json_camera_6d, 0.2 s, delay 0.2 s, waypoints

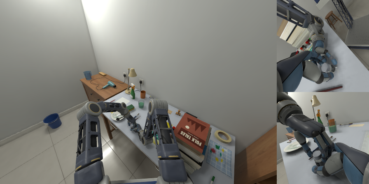R -57 341 888, -83 20 52, 36 -51 78, 39, tips 13 13 104, 20 65 105, 5 65 105, -8 34 51. L -61 323 878, 0 83 56, -91 -23 35, 35, tips 15 -16 104, 20 -63 105, 5 -64 105, -9 -35 51. Camera 794, 0 -83 -56
{"right": {"position": [-0.057, 0.341, 0.888], "rotation": [-0.421, -0.835, -0.355, 0.359, -0.513, 0.780], "gripper": 0.039, "thumb": [0.013, 0.013, 0.104], "index": [0.020, 0.065, 0.105], "middle": [0.005, 0.065, 0.105], "ring": [-0.008, 0.034, 0.051]}, "left": {"position": [-0.061, 0.323, 0.878], "rotation": [-0.422, 0.504, -0.754, -0.907, -0.234, 0.351], "gripper": 0.035, "thumb": [0.015, -0.016, 0.104], "index": [0.020, -0.063, 0.105], "middle": [0.005, -0.064, 0.105], "ring": [-0.009, -0.035, 0.051]}}

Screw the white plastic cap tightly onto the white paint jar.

{"right": {"position": [-0.057, 0.342, 0.888], "rotation": [-0.428, -0.829, -0.361, 0.359, -0.523, 0.773], "gripper": 0.040, "thumb": [0.013, 0.013, 0.105], "index": [0.020, 0.065, 0.105], "middle": [0.005, 0.065, 0.105], "ring": [-0.008, 0.034, 0.056]}, "left": {"position": [-0.061, 0.322, 0.876], "rotation": [-0.420, 0.505, -0.754, -0.908, -0.232, 0.350], "gripper": 0.035, "thumb": [0.012, -0.016, 0.105], "index": [0.020, -0.064, 0.105], "middle": [0.004, -0.063, 0.104], "ring": [-0.009, -0.034, 0.054]}}
